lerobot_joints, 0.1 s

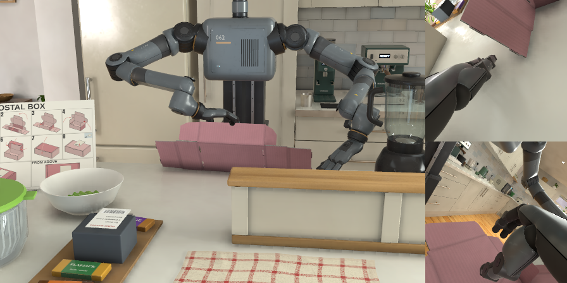R joints 36 64 -60 127 120 -52 -76, 303 -22 1021, -19 38 -91, -43 80 42, 60, tips 17 9 124, 27 84 124, 6 85 124, -16 85 121. L joints 9 66 -24 96 84 -55 -42, 506 391 929, -8 10 -99, -61 78 13, 29, tips 57 -103 74, 33 -143 96, 6 -153 101, -22 -144 97. Torso joints 812. Base. Camera 2123 259 1515, -95 -17 -27, -18 98 -2
{"right_j1.pos": 36.1, "right_j2.pos": 64.0, "right_j3.pos": -59.7, "right_j4.pos": 127.4, "right_j5.pos": 120.5, "right_j6.pos": -52.1, "right_j7.pos": -75.6, "right_grip.pos": 62, "right_thumb_x.pos": 17.0, "right_thumb_y.pos": 8.9, "right_thumb_z.pos": 123.7, "right_index_x.pos": 27.0, "right_index_y.pos": 84.4, "right_index_z.pos": 124.2, "right_middle_x.pos": 5.6, "right_middle_y.pos": 85.3, "right_middle_z.pos": 124.4, "right_ring_x.pos": -16.0, "right_ring_y.pos": 84.8, "right_ring_z.pos": 121.0, "left_j1.pos": 8.9, "left_j2.pos": 66.0, "left_j3.pos": -23.9, "left_j4.pos": 95.6, "left_j5.pos": 84.4, "left_j6.pos": -55.3, "left_j7.pos": -42.4, "left_grip.pos": 30, "left_thumb_x.pos": 57.4, "left_thumb_y.pos": -103.1, "left_thumb_z.pos": 74.4, "left_index_x.pos": 33.4, "left_index_y.pos": -143.1, "left_index_z.pos": 96.0, "left_middle_x.pos": 5.6, "left_middle_y.pos": -153.2, "left_middle_z.pos": 101.3, "left_ring_x.pos": -21.9, "left_ring_y.pos": -144.1, "left_ring_z.pos": 97.3, "t1.pos": 812.5, "forward.pos": 0.0, "left.pos": 0.0, "turn_left.pos": 0.0}

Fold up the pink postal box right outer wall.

{"right_j1.pos": 36.1, "right_j2.pos": 64.0, "right_j3.pos": -59.7, "right_j4.pos": 127.3, "right_j5.pos": 120.5, "right_j6.pos": -52.1, "right_j7.pos": -75.7, "right_grip.pos": 62, "right_thumb_x.pos": 17.0, "right_thumb_y.pos": 8.5, "right_thumb_z.pos": 123.7, "right_index_x.pos": 26.7, "right_index_y.pos": 83.9, "right_index_z.pos": 124.3, "right_middle_x.pos": 5.6, "right_middle_y.pos": 84.6, "right_middle_z.pos": 124.7, "right_ring_x.pos": -16.3, "right_ring_y.pos": 84.7, "right_ring_z.pos": 120.9, "left_j1.pos": 9.5, "left_j2.pos": 65.3, "left_j3.pos": -25.0, "left_j4.pos": 96.7, "left_j5.pos": 82.9, "left_j6.pos": -55.3, "left_j7.pos": -41.2, "left_grip.pos": 29, "left_thumb_x.pos": 57.5, "left_thumb_y.pos": -103.1, "left_thumb_z.pos": 74.4, "left_index_x.pos": 33.4, "left_index_y.pos": -142.5, "left_index_z.pos": 96.1, "left_middle_x.pos": 5.6, "left_middle_y.pos": -153.3, "left_middle_z.pos": 101.1, "left_ring_x.pos": -21.8, "left_ring_y.pos": -144.9, "left_ring_z.pos": 96.5, "t1.pos": 812.5, "forward.pos": 0.0, "left.pos": 0.0, "turn_left.pos": 0.0}
